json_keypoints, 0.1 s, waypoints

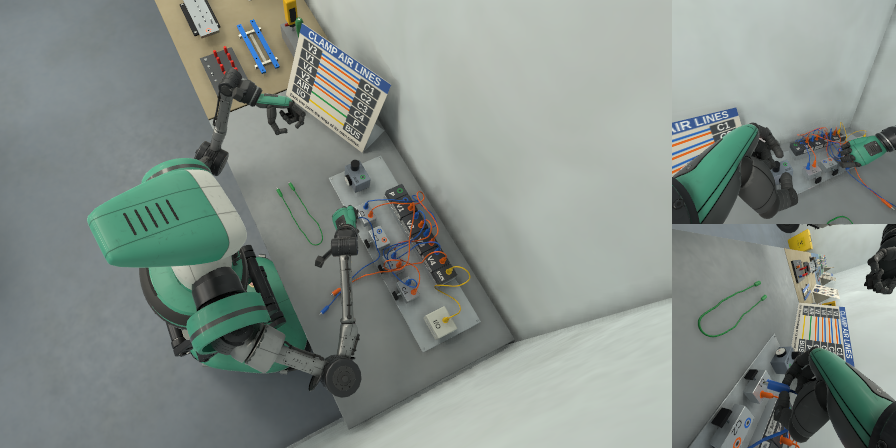R 481 -27 150, 55 3 -84, -8 100 -2, 0, tips 17 36 105, 18 57 108, 6 45 63, -10 43 56, -22 42 51. L 410 257 324, 8 -70 -71, -98 9 -20, 12, tips 17 -28 106, 17 -67 108, 7 -44 74, -10 -40 66, -21 -39 59. Base. Camera 215 -457 1425, 16 33 -93, 91 -42 0
{"right": {"points": [415.5, -30.4, 250.2, 481.8, -37.1, 149.9, 480.3, -16.9, 149.6], "thumb": [16.7, 35.6, 105.0], "index": [18.5, 56.6, 107.8], "middle": [6.5, 44.9, 63.0], "ring": [-10.3, 42.9, 56.0], "little": [-21.7, 41.7, 50.6]}, "left": {"points": [400.3, 341.0, 408.9, 394.7, 258.0, 320.9, 426.2, 255.2, 327.4], "thumb": [17.1, -27.9, 106.1], "index": [17.2, -66.7, 107.9], "middle": [6.5, -43.7, 73.9], "ring": [-9.8, -40.3, 65.8], "little": [-21.3, -39.1, 59.4]}, "base": [0.0, 0.0, 0.000]}

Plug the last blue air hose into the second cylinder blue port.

{"right": {"points": [429.3, -4.6, 251.8, 516.4, -20.3, 170.1, 517.4, -0.4, 169.8], "thumb": [19.2, 51.3, 96.6], "index": [22.5, 39.6, 96.8], "ring": [-10.4, 43.0, 55.1], "little": [-21.3, 41.7, 50.6]}, "left": {"points": [400.6, 340.7, 409.1, 394.5, 258.0, 320.8, 426.6, 255.1, 327.4], "thumb": [17.0, -27.8, 106.1], "index": [16.8, -66.5, 107.9], "middle": [6.5, -43.8, 74.1], "ring": [-9.9, -40.4, 65.3], "little": [-20.8, -39.6, 59.5]}, "base": [0.0, -0.2, 0.000]}
